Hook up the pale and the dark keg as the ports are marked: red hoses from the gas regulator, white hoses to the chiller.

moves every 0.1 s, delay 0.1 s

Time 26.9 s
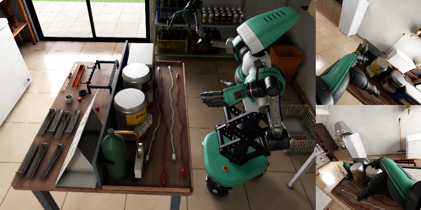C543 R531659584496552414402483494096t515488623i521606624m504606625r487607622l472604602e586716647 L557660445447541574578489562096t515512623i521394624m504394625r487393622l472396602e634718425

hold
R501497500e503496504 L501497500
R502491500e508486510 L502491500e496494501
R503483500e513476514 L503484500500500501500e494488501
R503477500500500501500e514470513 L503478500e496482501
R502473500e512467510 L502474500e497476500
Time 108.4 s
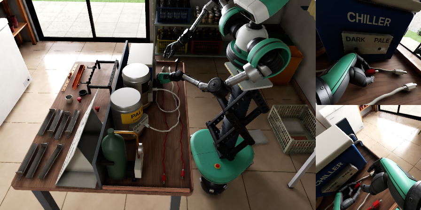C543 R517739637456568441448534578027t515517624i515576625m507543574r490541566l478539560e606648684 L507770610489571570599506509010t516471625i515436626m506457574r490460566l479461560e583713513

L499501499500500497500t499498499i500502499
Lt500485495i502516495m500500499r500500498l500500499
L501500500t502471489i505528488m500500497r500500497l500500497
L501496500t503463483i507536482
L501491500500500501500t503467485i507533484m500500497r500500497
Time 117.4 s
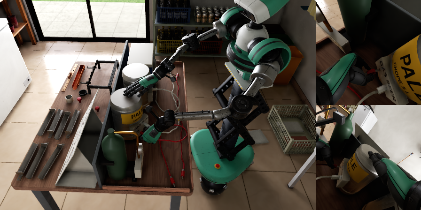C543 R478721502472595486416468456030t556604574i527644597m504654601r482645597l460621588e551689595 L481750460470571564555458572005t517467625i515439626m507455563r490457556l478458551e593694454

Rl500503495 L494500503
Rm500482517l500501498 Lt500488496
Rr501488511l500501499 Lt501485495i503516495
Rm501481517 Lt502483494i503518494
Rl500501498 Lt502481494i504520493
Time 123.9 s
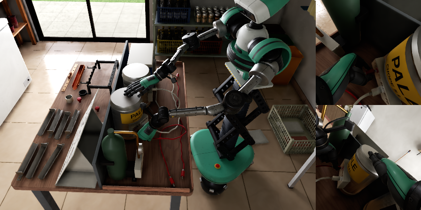C543 R479721501471595486414468461029t556604574i527643597m504654601r483645598l460623585e551687594 L477750463475574562556459572003t514465624i515438626m507455563r490457556l478458551e586692460

L492500509
L492499509
Rm512475519r506491509 L492498510
L493498510
Ri501497504 L493499510
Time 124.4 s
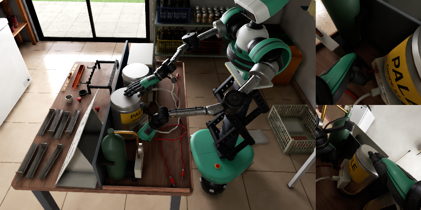C543 R479721501471595486414468461029t556604574i527643597m504654601r483645598l460623585e551687594 L477750463475574562556459572003t513465624i515438626m507455563r490457556l478458551e586692460

L493500510
Ri501497503
Ri501497503
Rm512475520
hold
Rr506491508 L495500507
L499501501
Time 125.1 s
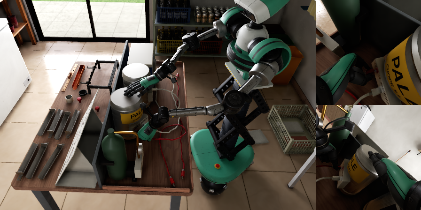C543 R479721501471595486414468461030t556604574i527643597m504654601r483645597l460623585e551687594 L477750463475574562556459572003t513465624i515438626m507455563r490457556l478458551e586692460

L500501498
Rr506490509
Rr505491509
Lt503469486
Rm511474521r504491509
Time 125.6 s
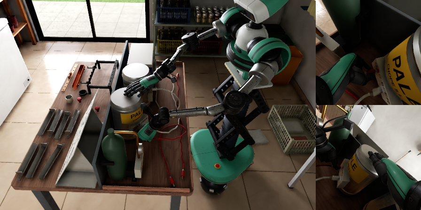C543 R479721501471595485414468460030t556604574i528643597m505654601r483645597l460623585e551687595 L477750463475574563557459571004t515465624i515438626m507455563r490457556l478458551e587693459

Rm510474521r504491510 Lt501484494i503518494
Ri500498503 Lt501500500i500501500
Rr504490510 Lt500501500i500499500
Rm510473521 Lt500502500i500499500
Ri499496504 L499502499t500502500i500499500
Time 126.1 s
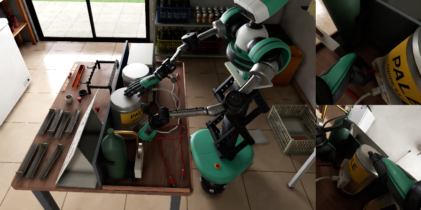C543 R479721501471595485414467461030t556604574i527644597m505654601r483645597l460623585e551687594 L477750463475574563557459571007t515467625i515436627m507455563r490457556l478458551e587693459

Ri499495505 Lt500502500i500498500
Ri499496504 Lt500507500i500494499m500502503r500502504l501502502
Ri500498502r504491509 Lt500508500i500493498m500501504l500501503
Li500496499m500501507r500502507l501502505
Lt500503500i500499500m499500506l500501503
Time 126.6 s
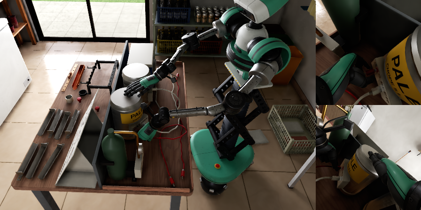C543 R479721501471595485414467460029t556604574i527643597m505654602r483645598l460623585e551687594 L477750463475573563558459571016t515474625i515430625m507456566r490459559l478459553e587693459

Ri500498502 Li500501500m499500506
Rr503491509 Lm500501504r500500502l500500502
Li500501500m500500503r500500502
Rm510473521 Lm500500502r500500502
L501502496r500500502l500500502
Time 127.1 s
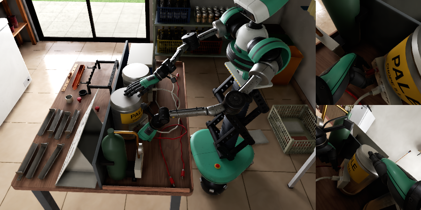C543 R479721501471595486414467460030t556604574i527643597m504654602r482645598l460623585e551687594 L477750463475574563558459571018t515476625i515430625m506457573r490459564l478460557e587693459

L504502493501501500500
Rr504491509 L507501491501502500500
L509501490
L507501491500501500500l501501501
hold
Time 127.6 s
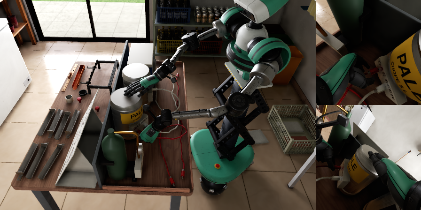C543 R479721501471595486414467460030t556604574i527643597m504654602r482645598l460623585e551687594 L480750460476573564559459569018t515476625i515430626m506457574r490459566l478460559e590693456

hold
L499502498501500500500
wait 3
Rm510473520
L499502497
L499503496
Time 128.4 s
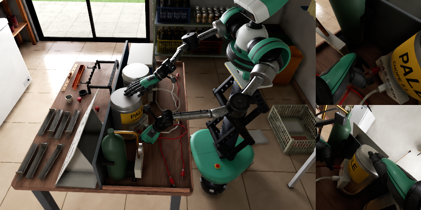C543 R479721501471595486414467460029t556604574i527643597m504654602r482645598l460623585e551687594 L481750460476573564559459569018t515476625i515430626m506457574r490459566l479461560e591693455

hold
Rr504492509
Rm510473521
Lt500497500i500504500
Rr504491509 Lt500495500i500506500
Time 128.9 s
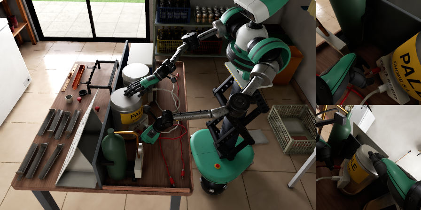C543 R479721501471595486414467460029t556604574i527643597m504654601r482645598l460623585e551687594 L481750459476573564559459569018t515476625i515430626m506457574r490459566l479461560e591693455

Rm511473521r504490510 Lt500495500i500506500
Lt500495500i500506500
Rr504491508 Lt500496500i500506500
Lt500496500i501506500
Ri500499502r504492508 Lt500495500i501507500
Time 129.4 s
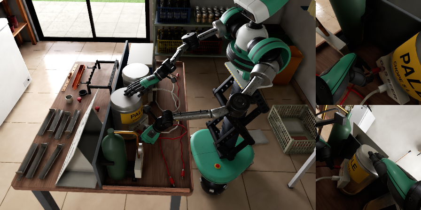C543 R479721501471595486414467460030t556604574i527643597m504654601r482645597l460623585e551687594 L481750459476573564559459569006t515469625i515439626m506456574r490459566l479461560e591693455

Lt500495500i501507500
Rr504491509 Lt500495500i501507500
Ri501498502r504491509 Li500503499
Lt501489496i502514495m500500499r500500499l500500499
Lt502478490i504525488m500500497r500500497l500500497
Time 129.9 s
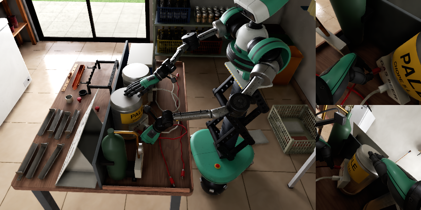C543 R479721501471595486414468460030t556604574i527644597m504654601r482645597l460623585e551687594 L481750459476573564559459569000t515465625i516443627m506456574r490459566l479461560e591693455

Ri501499501m511473521 Lt502475490i505527488l501500497
Lt501484494i503518493m500500497r500500497
Ri500498501m511474521 Lt500485495i502517494m500500497r500500497l501499497
Lm500500497
Ri500498502 Lt501485495m500500497r500500497
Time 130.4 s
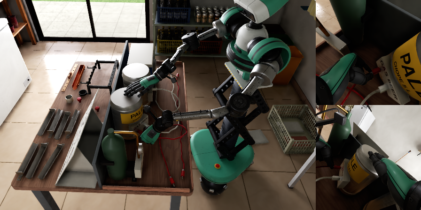C543 R479721501471595486414468460030t556604574i527644596m504654601r482645597l460623585e551687594 L481750459476573564559459569000t516464624i516445626m506456570r490460562l479461556e591693455

R506518495 Lt501483494i503519492m500500497r500500497l500500498
Ri500499502 Lt501480493i504522491m500500497l500500498
Ri500497503 L498501499t502477491i503525489m500500497r500499497l500500498
Ri501498503 Lt499473489i497526487m500500497l500499498
Rm511473522 Lt501477491i502524489m500499498
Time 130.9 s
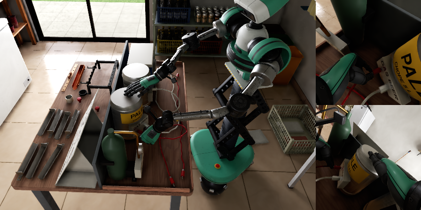C543 R479721501471595486414467461030t556604574i526644596m504654601r482645597l460623585e551687594 L481750459476573564559459569000t515464625i518446626m506456565r490459558l479460553e591693455

Ri501498503r505491510 Lt502482494i503519492m500499500r499499500l500499500
Ri500498502 Lt501488496i502513495m500500502r499499501l500500501
Ri501499501m512474521 Lt502491498i502510497m500500504r500500503l500500503
Rm511473521 Lm500501504r500501503l500501503
Ri500498502r505490510
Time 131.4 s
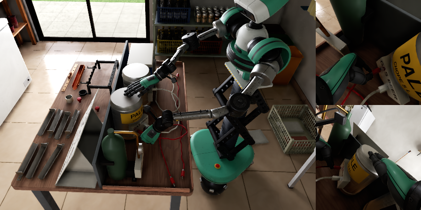C543 R479721501471595486414467460030t556604574i527644596m504654601r482645597l460623585e551687594 L481750459476573564559459569000t515464625i517446626m506456566r490458559l478459553e591693455

Lt501490497i502511496m500500503r500500502l501501502
Rm512474520r505490509 L498502499500501499500
Ri500498502m512474520 L498501498499502499500
Rm512473520r505492508 L497501498499502498500
Rr505491508 L497500498499502498500
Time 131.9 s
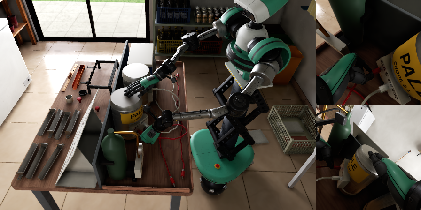C543 R479721501471594486414467460030t556604574i527643597m504654602r482645597l460623585e551687594 L481750459478574564560459569000t515465625i517446626m506456570r490459562l479461556e590693456

L497500497499502498500
L497500497499503499500
L497500497499502499500
Rr505492509 L497501498499501499500
L497501500500501499500
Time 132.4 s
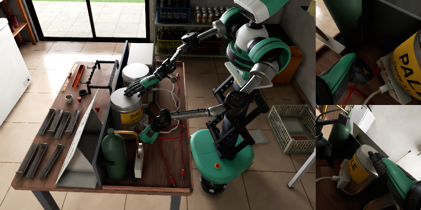C543 R479721501471595485414467460030t556604574i527643597m504654601r482644597l460623585e551687594 L481749458482576563561459568000t515465625i517446626m506456570r490459562l479461556e588692457

L497501502
L496501503
Rm512472521 L495501503
L495501503
Rr505491509
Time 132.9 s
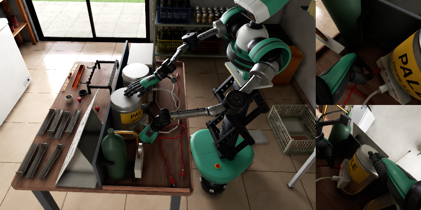C543 R479721501471595486414467461030t556604574i527643597m504654601r482645597l460623585e551687594 L481749459483576562561458567000t515465625i517446626m506456570r490459562l479461556e587691458

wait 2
L495501502500502500500
L494501501500504500500
L493500503
Ri501498503 L493501505
L493501506
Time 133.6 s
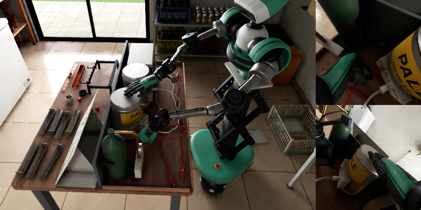C543 R479721501471595486414467461030t556604574i527643597m504654601r482645597l460623585e551687594 L480749459486577562563458566000t514465625i517446626m506456570r490459562l479461556e585691460

L492501506
Ri501499501
L493501507
Rm513471522
hold
